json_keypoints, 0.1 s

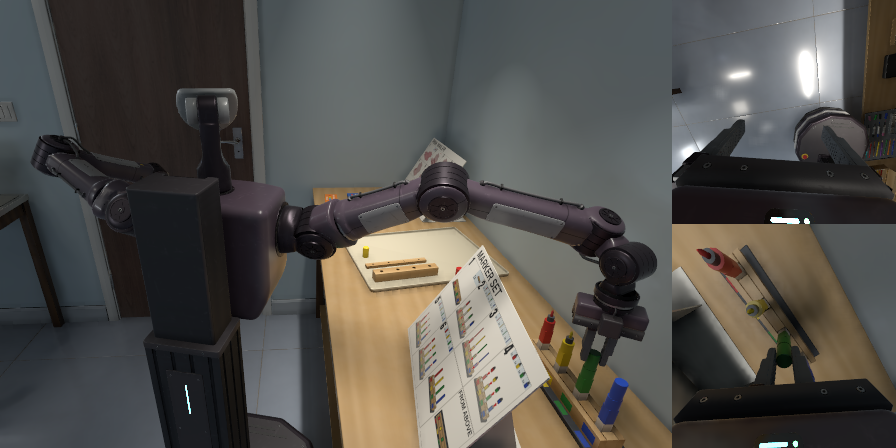R -46 -804 149, 0 0 -100, -29 -96 0, 20. L 404 380 3, 0 0 -100, 0 -100 0, 110. Base. Camera -757 -399 706, 90 14 -41, 17 -99 2
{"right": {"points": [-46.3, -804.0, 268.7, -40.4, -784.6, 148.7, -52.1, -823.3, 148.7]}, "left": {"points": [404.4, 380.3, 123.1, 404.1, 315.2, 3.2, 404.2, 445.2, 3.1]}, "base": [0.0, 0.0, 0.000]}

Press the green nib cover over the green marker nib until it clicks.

{"right": {"points": [-46.3, -804.2, 266.6, -38.6, -779.2, 146.6, -53.7, -829.6, 146.7]}, "left": {"points": [404.4, 379.8, 123.3, 404.1, 314.8, 3.3, 404.1, 444.8, 3.3]}}
